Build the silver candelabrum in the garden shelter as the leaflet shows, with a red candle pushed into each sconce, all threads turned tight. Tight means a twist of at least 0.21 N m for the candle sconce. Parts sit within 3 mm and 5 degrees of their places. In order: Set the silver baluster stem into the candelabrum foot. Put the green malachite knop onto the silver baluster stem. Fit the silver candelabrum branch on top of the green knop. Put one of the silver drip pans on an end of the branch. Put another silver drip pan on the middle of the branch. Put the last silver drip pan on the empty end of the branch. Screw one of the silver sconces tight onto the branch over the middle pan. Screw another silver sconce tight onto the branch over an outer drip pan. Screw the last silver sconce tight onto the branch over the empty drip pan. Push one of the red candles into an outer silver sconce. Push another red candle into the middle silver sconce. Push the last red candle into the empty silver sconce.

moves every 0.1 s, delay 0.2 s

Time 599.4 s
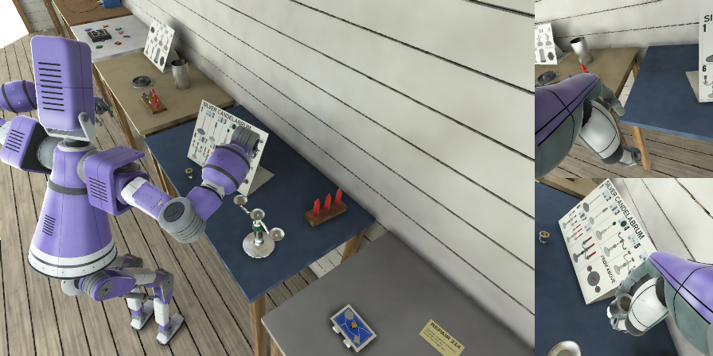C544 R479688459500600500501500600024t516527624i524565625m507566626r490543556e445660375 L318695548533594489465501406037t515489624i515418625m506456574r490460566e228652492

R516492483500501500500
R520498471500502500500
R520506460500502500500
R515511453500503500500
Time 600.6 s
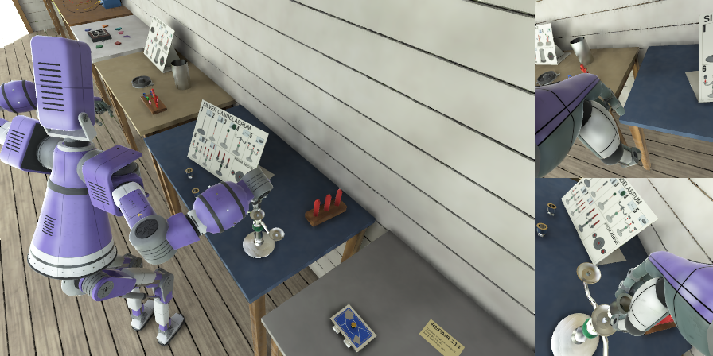C544 R489699423500600501507499600024t516526624i524565625m506565625r490543556e429662361 L318695547533594489465501406037t515489624i515418625m506456574r490460566e227652492

hold
R500500500
R499502500
R499504500
R500505500
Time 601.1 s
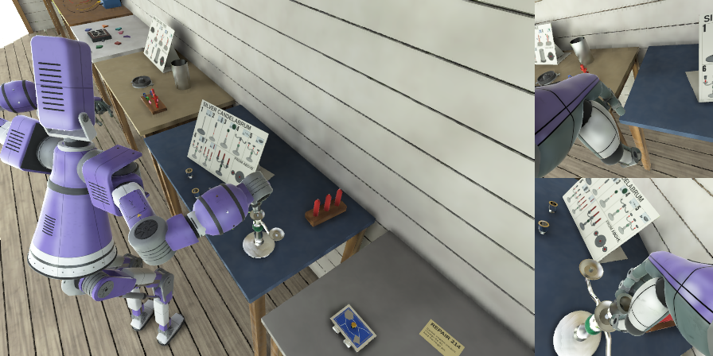C544 R489700422500600500507500600024t516526624i524565625m506565625r490543556e429662361 L318695547533594489465501406037t515489624i515418625m506456574r490460566e227652492

R500506500
R500506500
R500505500
R500505500
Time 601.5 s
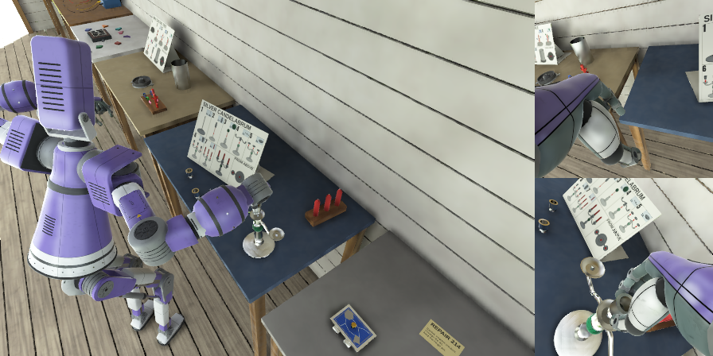C544 R489702422500600500507500600024t516526624i524565625m506565625r490543556e429662361 L318695547533594489465501406037t515489624i515418625m506456574r490460566e228652492

R500505500t500511498m500495499
R500505500
R500504500
R499503500
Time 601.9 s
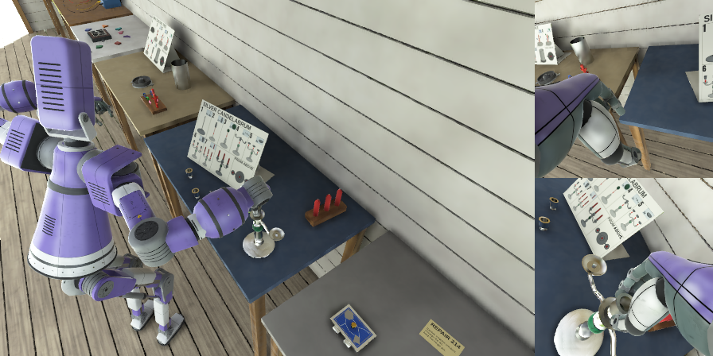C544 R489705422500600500507500600024t516526624i524565625m506565625r490543556e429663361 L318695547533594489465501406037t515489624i515418625m506456574r490460566e227652492

R499502500
R500500500
hold
hold
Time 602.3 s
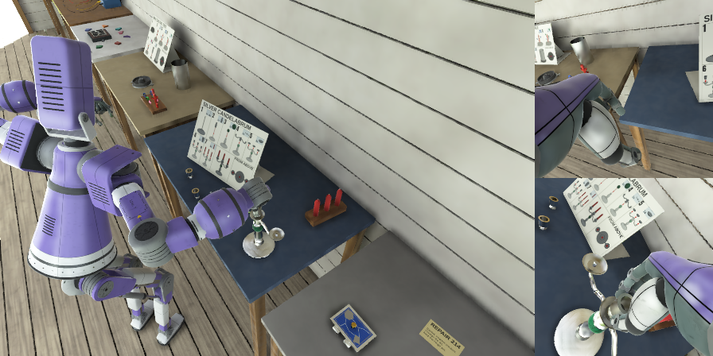C544 R489706422500600500507500600023t515527624i524565625m506566626r490543556e428663361 L318695547533594489465501406037t515489624i515418625m506456574r490460566e227652492

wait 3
R499500500500501500500
R499500500500503500500t501518494i498490497m500491496r500500501
R500500500500509500500t503525491i498487496m499487495
R500501499499526500500t503526491i498487496
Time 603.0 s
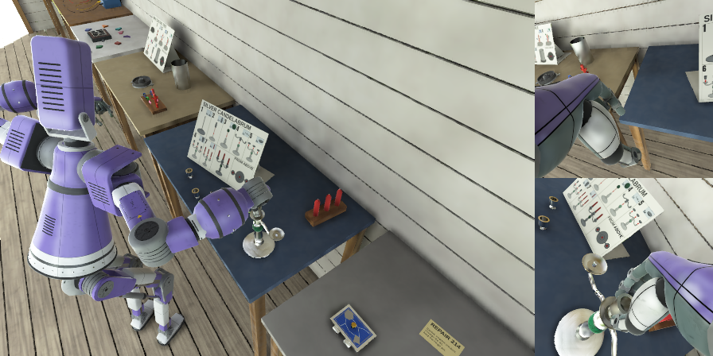C544 R489705422500600500508500600024t515527624i524565625m506566626r490543556e428663361 L318695547533594489465501406037t515489624i515418625m506456574r490460566e228652492

R500500499499543500500t504528490i498486495m499485494r500500499
R500500500500547500500i498485495
R500500500501545499500t503526490
R499500499501541499500
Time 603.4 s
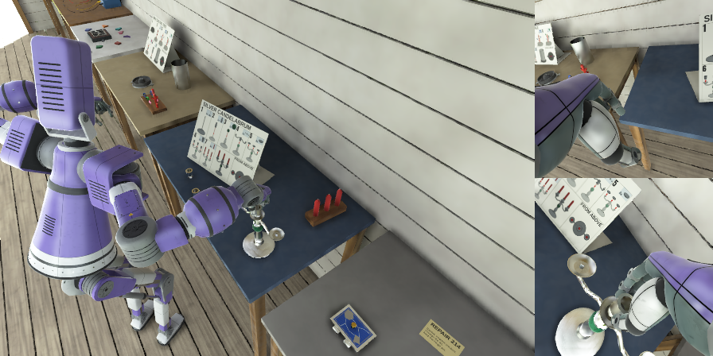C544 R489706422499600499543501590022t515528624i524564625m506565625r490543556e422657358 L317695548533594489465501406037t515489624i515418625m506456574r490460566e227652492

R499500500500537500500t503525492i497487496m500486495e494460515
R499501500500538500500e503487507
R499501500500540500500t504523493m500486495e512514499
R500501500500544500500t504522493i498487496m499487495e521514504
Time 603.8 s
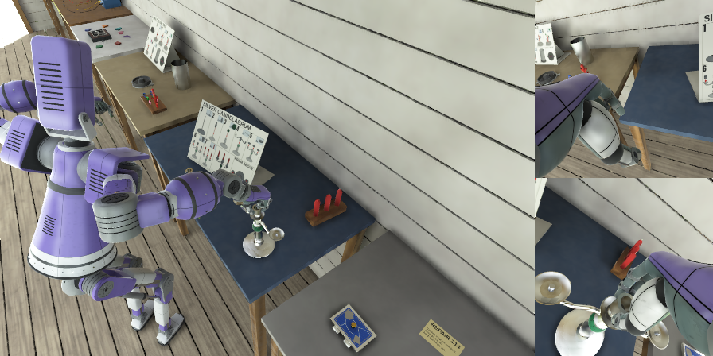C544 R489706422499600500588501548022t514528624i524564625m506566626r490543556e415637362 L318695548533594489465501406037t515489624i515418625m506456574r490460566e228652492

R500501500500548500500t504520493i498488496
R499501500500553500500t503520494m499488496
R500501500499553500500
R500501500499554501500t502521493i498487496m499487495
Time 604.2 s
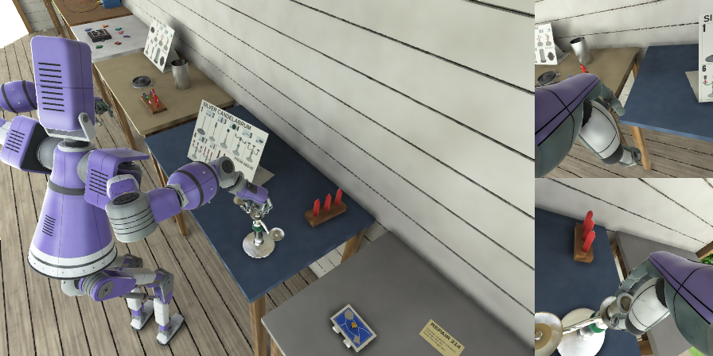C544 R489706422499600501599501486022t516528624i524565625m507566626r490543556e423640365 L318695547533594489465501406037t515489624i515418625m506456574r490460566e228652492

R499501500500553501500e539506534
R499501500500554501500e532495538
R499501499499554501500t502522493e523483543
R499501499499554501500t502523492e516476545
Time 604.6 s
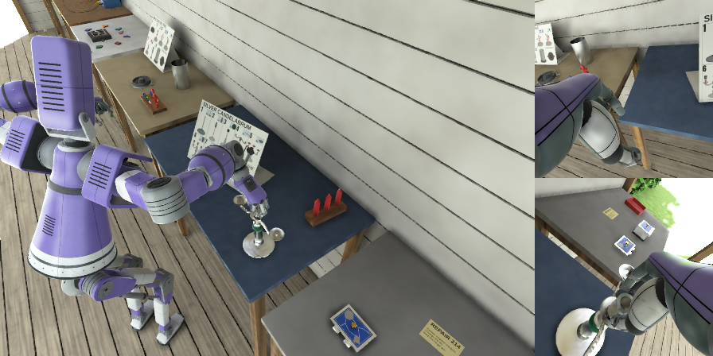C544 R490705422500600501560501420022t516527624i523565625m506565626r490543556e439640378 L318695547533594489465501406037t515489624i515418625m506456574r490460566e227652492

R498501500500553501500e510474546
R499501500500547500500e506477543
R499501501500528500500
R499501500500510500500
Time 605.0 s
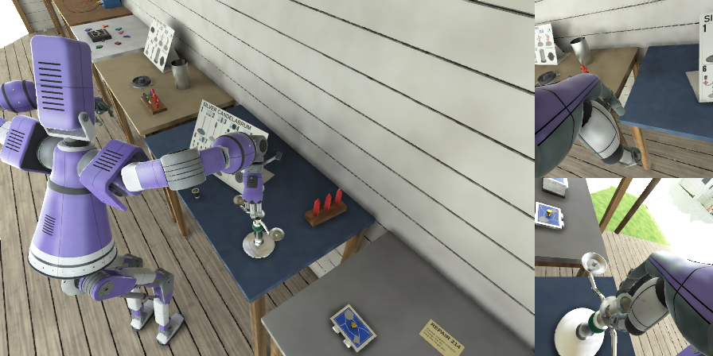C544 R490706422500600500483500401022t516527624i523564625m506564625r490543556e447631397 L318695548533594489465501406037t515489624i515418625m506456574r490460566e227652492

R499501500
hold
R500500500500500500500t501524492i498487496
hold
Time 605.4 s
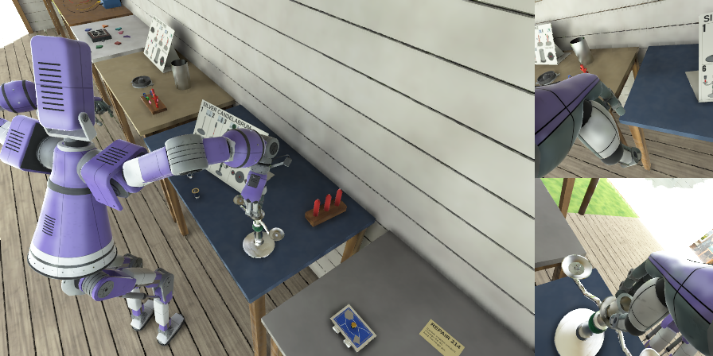C544 R490706422500600500458500409022t516527624i523564625m506564625r490543556e448628403 L318695547533594489465501406037t515489624i515418625m506456574r490460566e227652492

hold
hold
R500500500500500500500
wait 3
R499500500500499500500t500522493i499489496m500490496
R499501500501494500500t500510498i499495499m500495499e496492504
R499501500501476500500t500499500i499500500m500501500e489484503
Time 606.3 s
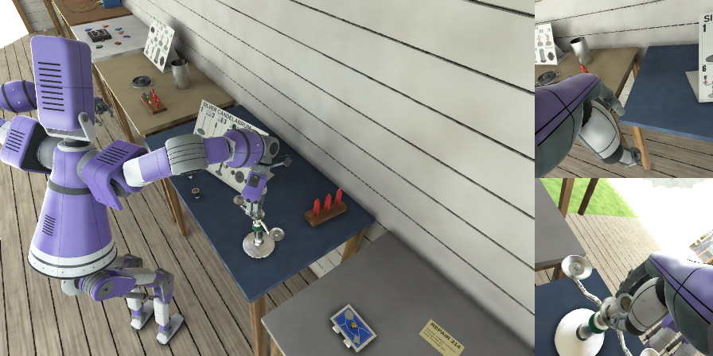C544 R490705422500600500458500409022t516527624i523564625m506564625r490543556e448628403 L318695547533594489465501406037t515489624i515418625m506456574r490460566e227652492

R499500500500458500500i500501500e484486489
R499500501500449500500t499499500i500502500m500502500
R500500501500446500500t499499500i500502500m500502500
R500499500500447500500t499496500i500503500m500504500e475493468
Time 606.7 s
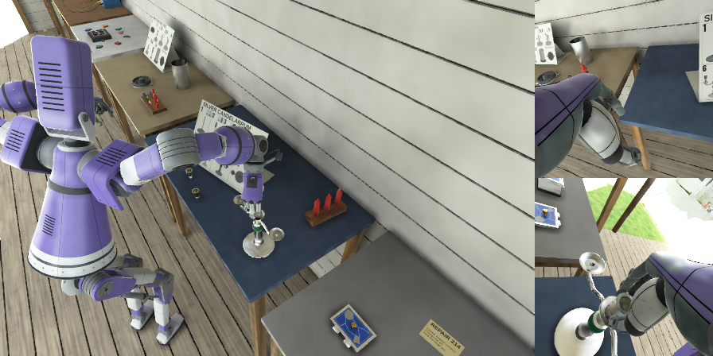C544 R489706422500600500500500400026t517525624i523566626m506565626r490543556e444624402 L318695548533594489465501406037t515489624i515418625m506456574r490460566e227652492

R500499500500448500500t499493500i500508500m500509500r500498504e475505457
R500499500500448500500r500499505e472512453
R500500500500448500500t500497500r500500506
R500500500501448500500t500499500r500499506e469525452
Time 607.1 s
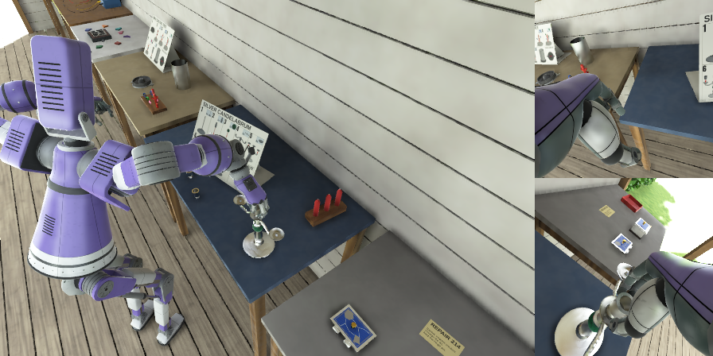C544 R489706422499600500572501431038t515520624i523573626m506573626r490542558e434622388 L318695548533594489465501406037t515489624i515418625m506456574r490460566e227652492

R500499500501450500500e471533453
R500500500500454499500r500499503
R500500499500458499500
R500499499500461500500e488517484
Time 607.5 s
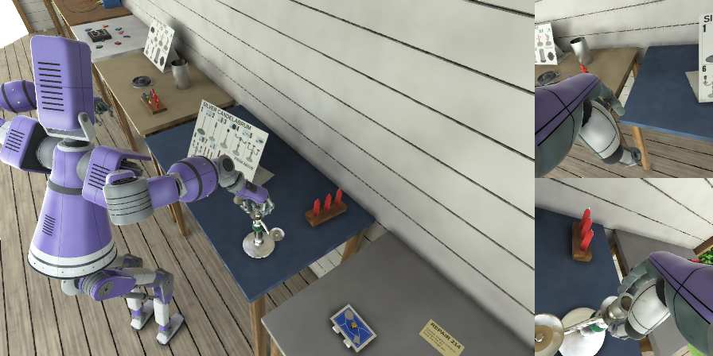C544 R489706423499600500600501501043t515518624i523575626m506576626r490541565e421632368 L318695547533594489465501406037t515489624i515418625m506456574r490460566e227652492

R501499499500461500500r500500501e495532481
R501500499500461500500
R501500499500460500500
R500500500500457500500
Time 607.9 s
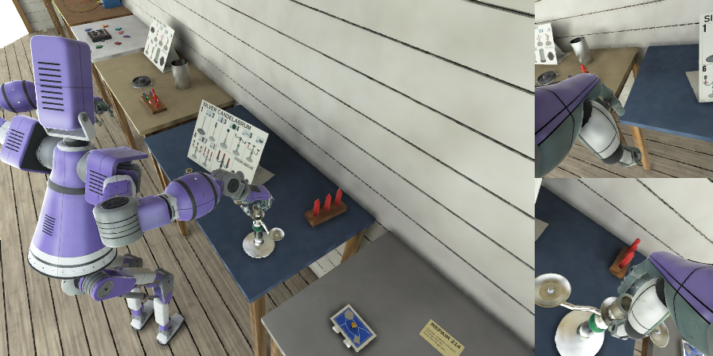C544 R489706422500600500582500557043t515518624i523575626m506576626r490541566e415641360 L318695548533594489465501406037t515489624i515418625m506456574r490460566e227652492

R500500500499453500500
R500500500499449500500
R501500500499449500500
R501500500499448500500
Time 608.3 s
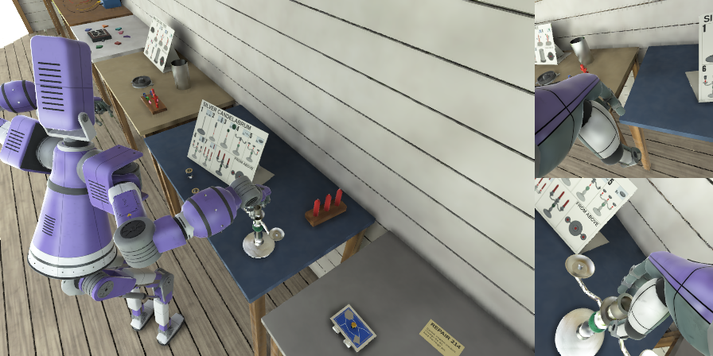C544 R489705422500600500529500596043t515518624i523576626m506576626r490541566e422658358 L318695547533594489465501406037t515489624i515418625m506456574r490460566e227652492

R500501500499447500500
R500501499499448500500
R500501499498447500500
R500501499498448500500
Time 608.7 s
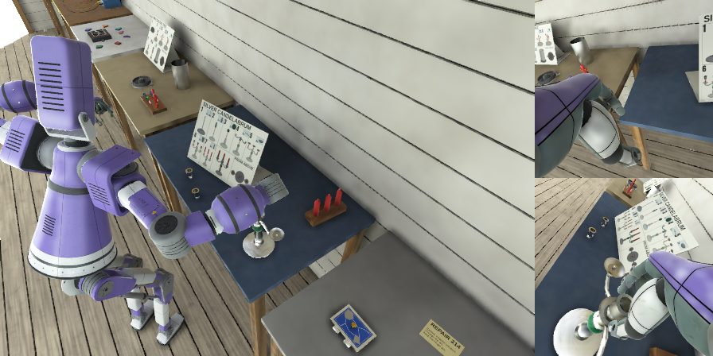C544 R489705423501600501453499588043t515518624i523576626m506576626r490541566e438665368 L318695547533594489465501406037t515489624i515418625m506456574r490460566e227652492

R500501500498457500500e523497529
R500501500498478501500
hold
hold
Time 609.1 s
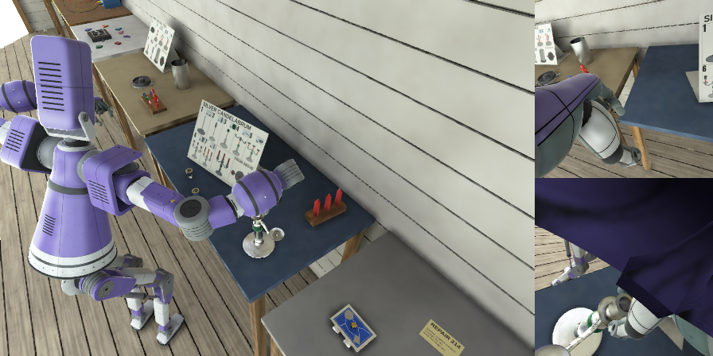C544 R489705423500600501408500540043t515518624i523576626m506576626r490541566e450666381 L318695548533594489465501406037t515489624i515418625m506456574r490460566e227652492

hold
Rt500505500i500494500m501494500
Rt500511500i500489500m501489500
R500500500500501499500t500512500i500488500m500488500e499495499
R500500499500502499500t500509500i500494500m500494500e498493498
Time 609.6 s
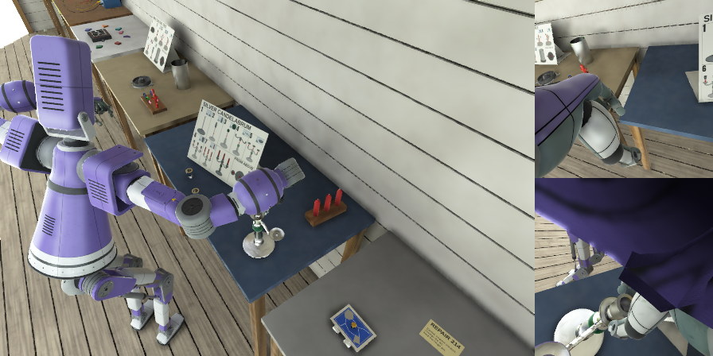C544 R489705422500600500408500538040t515519624i523574626m506574626r490541566e451665383 L318695547533594489465501406037t515489624i515418625m506456574r490460566e227652492

R500500499500504500500t500504499i500497499m500497499
R501500500500509500500t502514495i499493497m500493496r500500497
R500500500500526500500t503524492i498488496m499488494
R500500500500544500500t503524492i498488496r500500497
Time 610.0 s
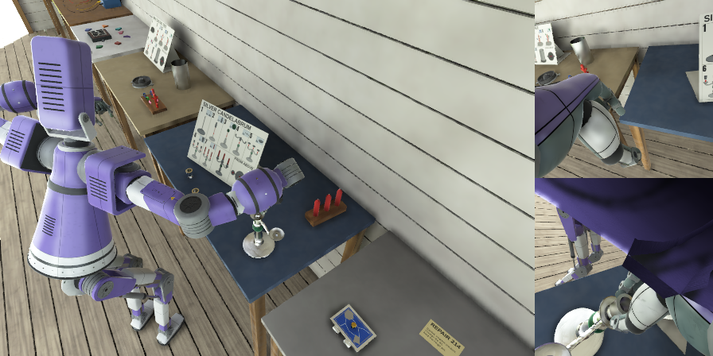C544 R489705422500600500409500541025t515526625i524566626m507566626r490541566e451664382 L317695548533594489465501406037t515489624i515418625m506456574r490460566e228652492

R500499499500551500500t503525491i498487496m499488495r500500497e469492467
R500499499501554500500t503526491r500500497
R500499500501554500500i498486496r500500497
R500499500501553500500r500500497
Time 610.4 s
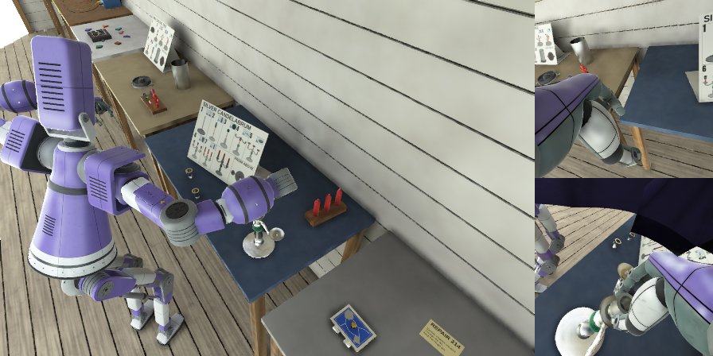C544 R490706422500600499444501583022t515528624i523565625m506565625r490541562e442660372 L318695547533594489465501406037t515489624i515418625m506456574r490460566e227652492

R500499500501553499500t503525491
R500499500500553499500t503524491r500501497
R500499500501550499500
R500499500501545499500t503522493i498487496m500489496
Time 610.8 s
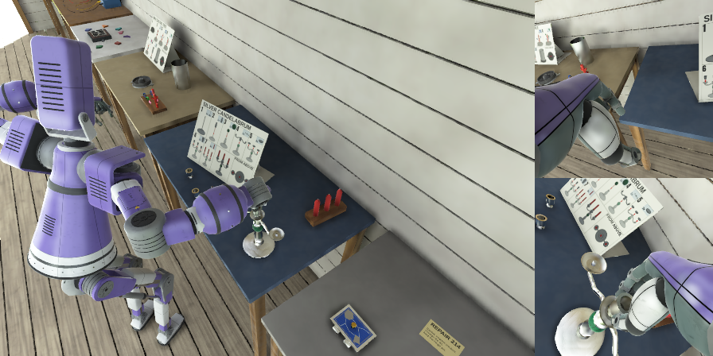C544 R490706422500600499520501598022t515528624i524565625m506565625r490541559e426653361 L318695547533594489465501406037t515489624i515418625m506456574r490460566e227652492

R500499500500538500500r500501499
R500499500500530500500
R500500500500524500500t502522493i498488496r500501499e498466526
R499500500500523500500t502522493m500490496e499486512
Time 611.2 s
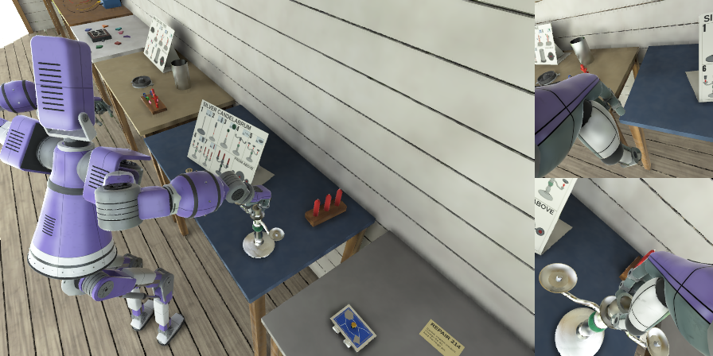C544 R490706422499600499577501564022t515528624i524565626m506565625r490542556e416630367 L318695547533594489465501406037t515489624i515418625m506456574r490460566e228652492

R499500500500526500500t502521493e501495505
R500500500500529500500t503521493e504503499
R500500500500530499500e509514492
R500500500500537500500t504523493m499489496e519525489
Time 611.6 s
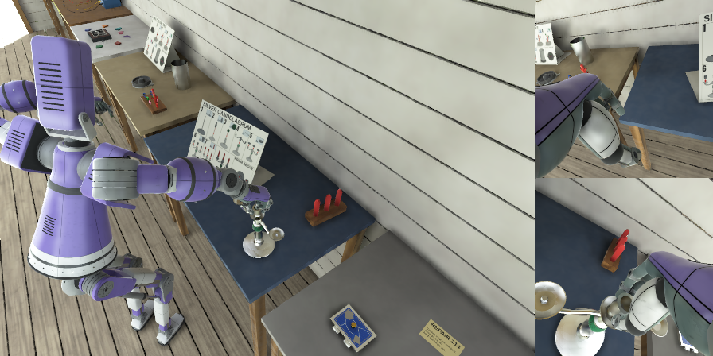C544 R490706422499600500595501532022t514528624i523565625m506565625r490543555e416621374 L318695547533594489465501406037t515489624i515418625m506456574r490460566e228652492

R500499500500548500500e530521502
R500499500499552500500
R500500500499553500500
R500500500500553500500
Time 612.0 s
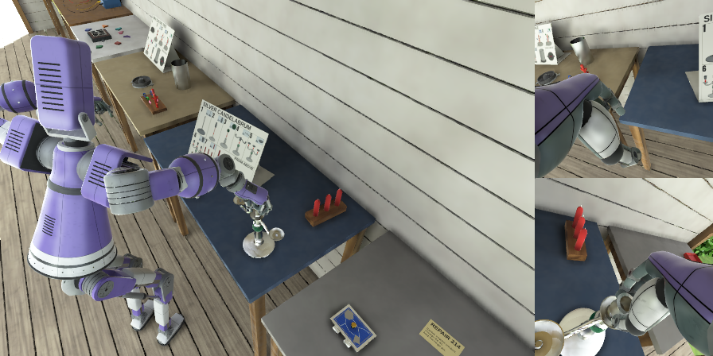C544 R490706422499600501597501476022t515527624i523565625m506565625r490543555e423628372 L318695547533594489465501406037t515489624i515418625m506456574r490460566e227652492

R500500500500555501500e536506533
R500500500500554501500
R500500500499552501500e525504532
R500500500499535501500e514498525
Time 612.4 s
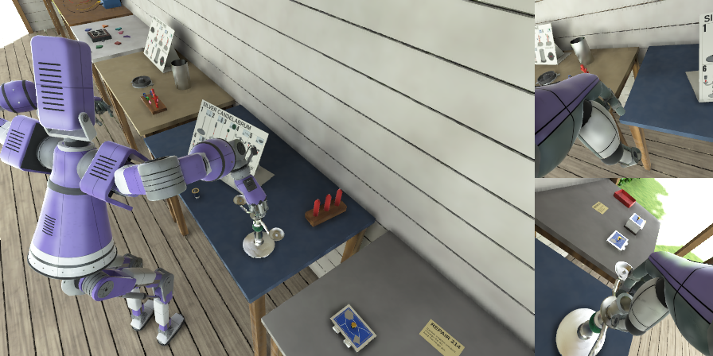C544 R490706422500600501551501414022t515527624i523565625m505564625r490543555e438630385 L318695547533594489465501406037t515489624i515418625m506456574r490460566e227652492

R499500500500515501500
hold
hold
R500500500500499500500t502519494i499490497m500492496
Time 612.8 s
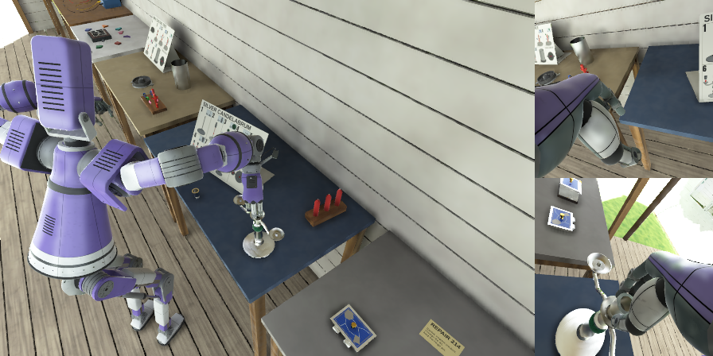C544 R490706422501600500502500400022t515527624i523565625m505565625r490543555e445630394 L318695548533594489465501406037t515489624i515418625m506456574r490460566e227652492

R500500500500495500500t501508498i500496499m500496499
R500499500500477500500t500499500i500501500m500501500
R500500500500458500500m500501500
R500500500500450500500t500499500i499502500m500502500
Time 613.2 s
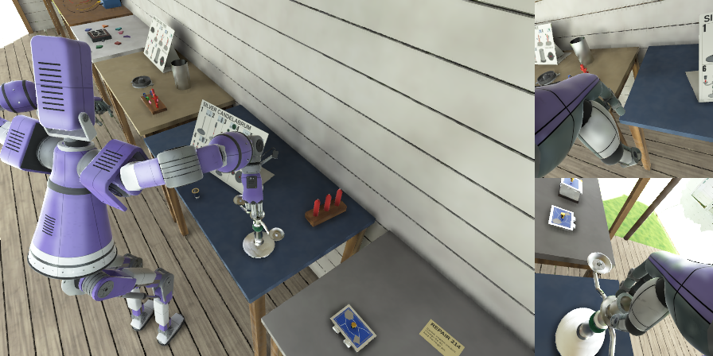C544 R490706422500600500504500400023t516527624i524565625m505565625r490543555e445630394 L318695548533594489465501406037t515489624i515418625m506456574r490460566e228652492

R500499500500448500500t499498500i500502500m500502500
R500499500500448500500t499496500i500504500m500505500r500500501
R499500500500449500500t499492500i500508500m500508500r500498505e466505464
R499500499500448500500t500494500m501507500r500497506e467518459
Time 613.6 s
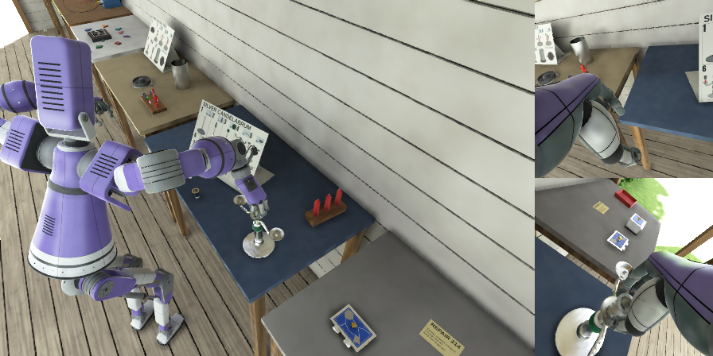C544 R490706422500600500567500426028t516524624i523567625m505567626r490543555e434626384 L318695548533594489465501406037t515489624i515418625m506456574r490460566e227652492

R500500499500450500500t500497500i500504500r500498506e470527459
R500500500500454500500r500500505
R500500500501457500500r500500504e481516481
R501499499501461500500r500500503e488520483
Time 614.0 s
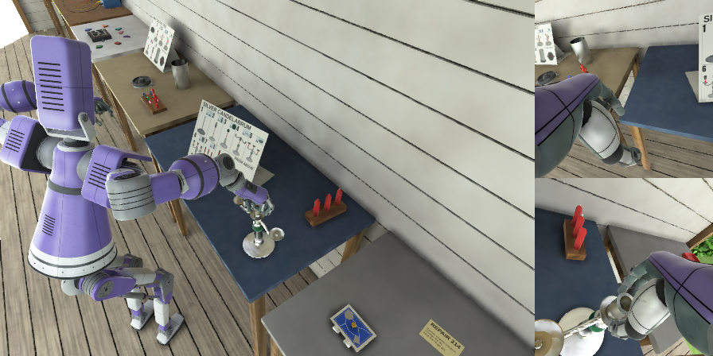C544 R489706422499600499600501494042t515518624i523575625m506575626r490540561e421632368 L318695547533594489465501406037t515489624i515418625m506456574r490460566e227652492

R501499499500461499500e496533482
R501500499500462500500
R500500500500459500500
R500500500499455500500
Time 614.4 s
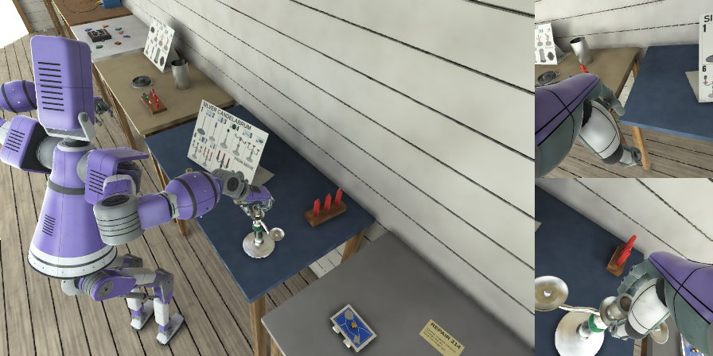C544 R490706422500600500585500553042t515518624i523575625m506576626r490540566e416642360 L317695548533594489465501406037t515489624i515418625m506456574r490460566e227652492

R500500500499451500500
R500500500500450500500
R500500500500449500500
R500501500499447500500
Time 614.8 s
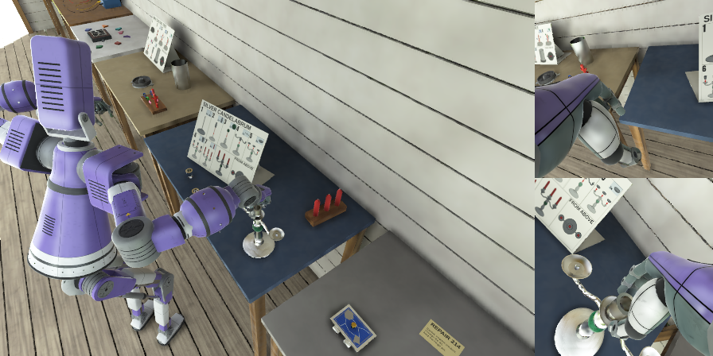C544 R489706422500600500534500594042t515518624i523575625m506576626r490540566e423659358 L318695547533594489465501406037t515489624i515418625m506456574r490460566e227652492

R500501500498446500500
R501501500498447500500
R500501500499451500500
R500501499498456500500
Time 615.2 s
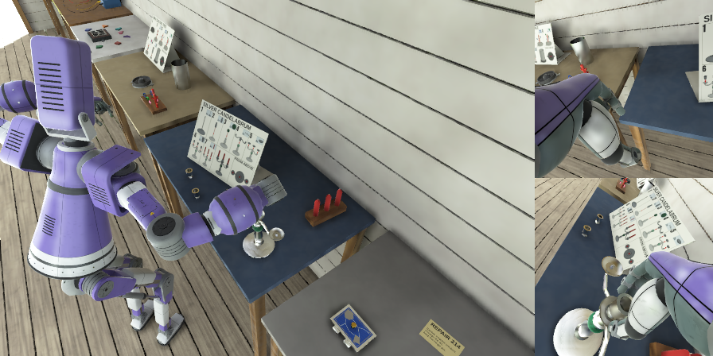C544 R490706422501600501458500591042t515518624i523575625m506576626r490540566e439666368 L318695547533594489465501406037t515489624i515418625m506456574r490460566e227652492

R500501499498460500500e519497526
R500501500498474501500
hold
hold
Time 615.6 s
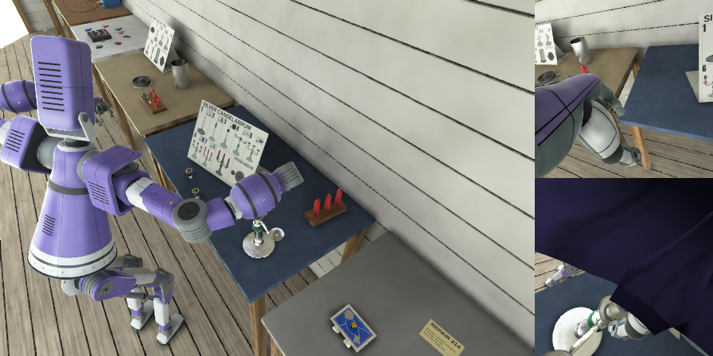C544 R490706423501600502410500544042t515518624i523575625m506576626r490540566e450666381 L318695547533594489465501406037t515489624i515418625m506456574r490460566e227652492

hold
hold
hold
Rt500505500i501495500m500494500
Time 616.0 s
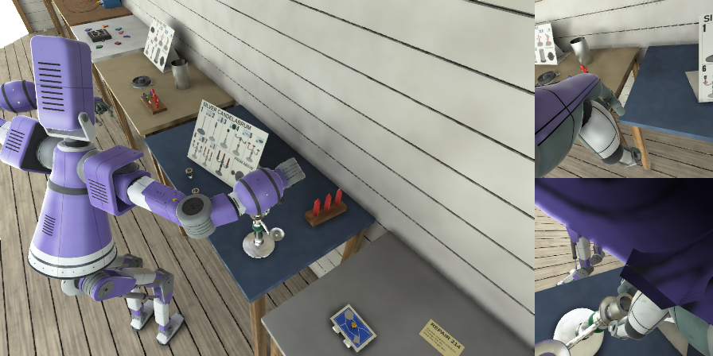C544 R490706422500600500407500537042t515518624i523575625m506576626r490540566e452666383 L318695547533594489465501406037t515489624i515418625m506456574r490460566e227652492

R500500499500501499500t500511500i501489500m500489500e498494498
Rt500512500i500488500m500488500e498493498
R499500500500501500500t500502499i499498499m500498499
R500500500500504500500t501510497i499496498m500495497r500500498
R500500500500509500500t502521493i499492497m499491495r500500497
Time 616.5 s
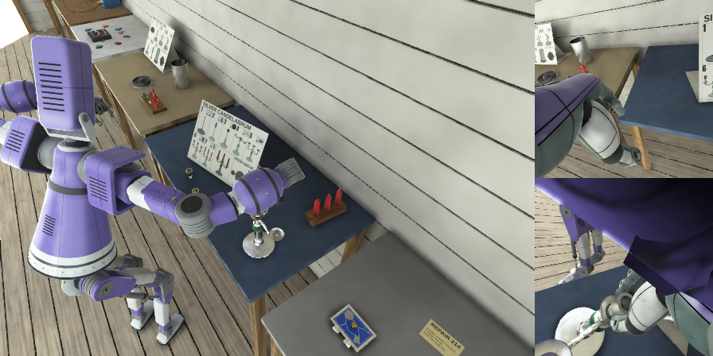C544 R490706422501600500408501538025t515526625i524566626m506567626r490540566e451664383 L318695547533594489465501406037t515489624i515418625m506456574r490460566e228652492

R500499500500526500500t503527491i499488496m499488495r500500497
R500499500500544500500r500500497
R499499500500551500500i498487496m500488495r500500497
R499499500501553500500m500488496r500500497e464491466
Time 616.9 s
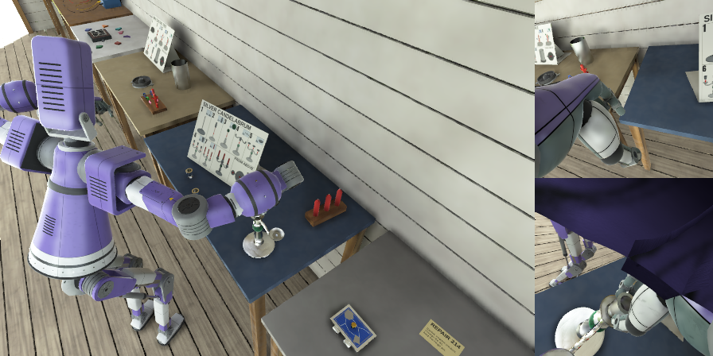C544 R490706422500600499417501556023t515528623i524566625m506566624r490540563e448663379 L318695548533594489465501406037t515489624i515418625m506456574r490460566e228652492

R500499500501553500500r500500497
R500499500501554500500i498488497r500501497
R500499500501553499500
R500499500501553499500
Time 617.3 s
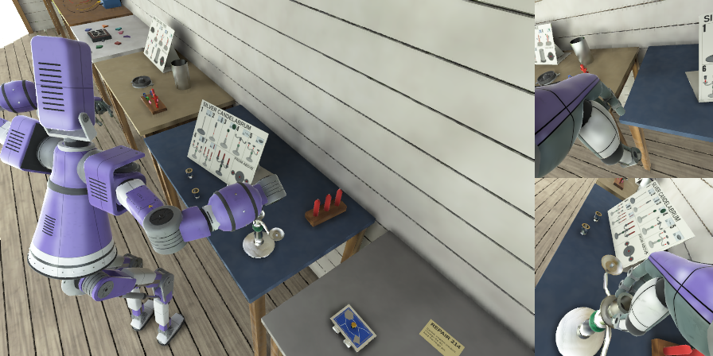C544 R490706422500600499480501598022t514528624i524565625m506565625r490540559e434658366 L318695547533594489465501406037t515489624i515418625m506456574r490460566e227652492

R500499500501550499500t503526491r500501499
R500499500500546499500
R500499501500537500500e488436531
R500500501500528500500t503525491r500501499e496446536
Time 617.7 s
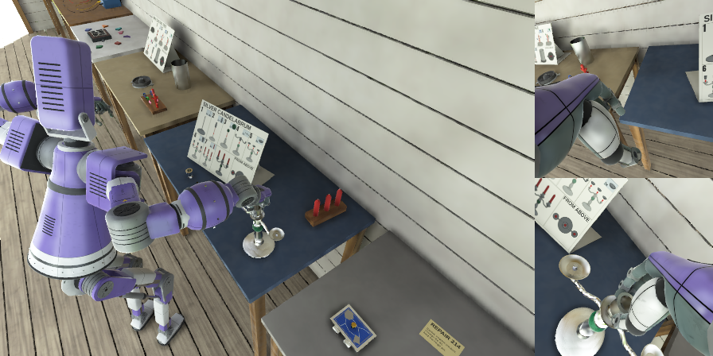C544 R489706422499600500555501584022t514528624i524565625m506566625r490541557e419643361 L317695547533594489465501406037t515489624i515418625m506456574r490460566e228652492

R500500500500524500500e498467526
R500500500500523500500t503520493i498491497m500490496e499488511
R500500500500525500500t503516495i498493498m500492497e501496505
R500500500500528500500e504503499
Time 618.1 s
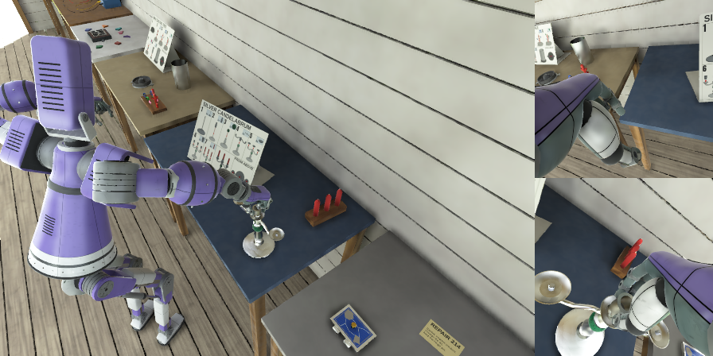C544 R489706422499600499587501550022t514528624i524565625m506566625r490543556e416621373 L318695548533594489465501406037t515489624i515418625m506456574r490460566e228652492

R500500500500530500500t503517495i498492498e509513492
R501500500500537500500t503519494i498490497m499490496e518525488
R501500500500547500500t503522493i498488497m499489496e529522500
R501500500500552500500t503525491i498487496m500488495
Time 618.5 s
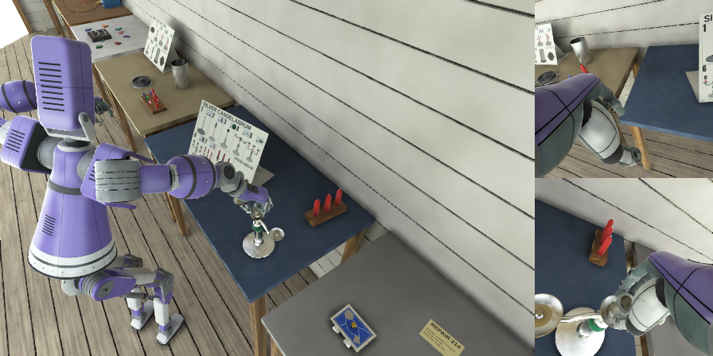C544 R489706422499600500599501512023t514528624i524566625m506566625r490543556e417623373 L318695548533594489465501406037t515489624i515418625m506456574r490460566e227652492

R501500500500553500500t503526491
R500500500500553500500
R500500499499554500500
R500500499499553501500e532509531
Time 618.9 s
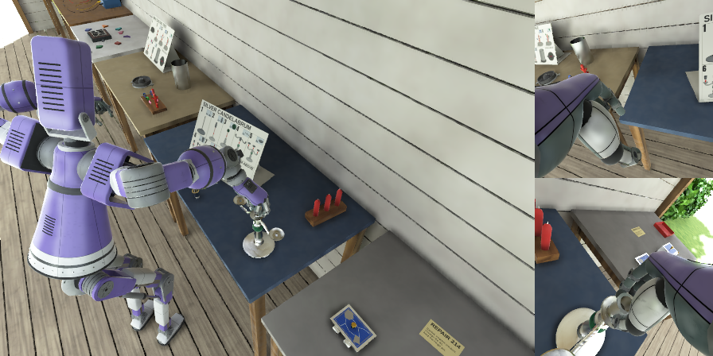C544 R490706422500600501582501442022t514528624i523565625m506565625r490543556e431628378 L318695548533594489465501406037t515489624i515418625m506456574r490460566e227652492

R499500499500554501500e526504533
R499500500500538501500e515498525
R499500500500516501500
Rt504525491i499489496m499489496
